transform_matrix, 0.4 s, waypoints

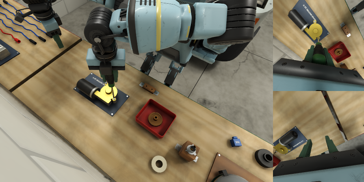R 470 -318 1024, 0 0 -100, -34 -94 0, 46. L 502 16 1051, 0 -2 -100, -59 81 -1, 29. Base. Camera 725 272 1494, -45 -28 -85, -57 82 3
right matrix: 0.941 -0.338 -0.001 0.470 -0.338 -0.941 -0.001 -0.318 -0.001 0.001 -1.000 1.024; gripper: 0.046
left matrix: -0.805 -0.593 -0.004 0.502 -0.593 0.805 -0.016 0.016 0.013 -0.010 -1.000 1.051; gripper: 0.029
base: 0.000 0.000 0.000

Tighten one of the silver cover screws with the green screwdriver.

right matrix: 0.943 -0.334 0.013 0.471 -0.334 -0.943 -0.008 -0.317 0.015 0.003 -1.000 1.024
left matrix: -0.440 -0.898 0.007 0.502 -0.898 0.440 -0.015 0.017 0.011 -0.013 -1.000 1.047; gripper: 0.000
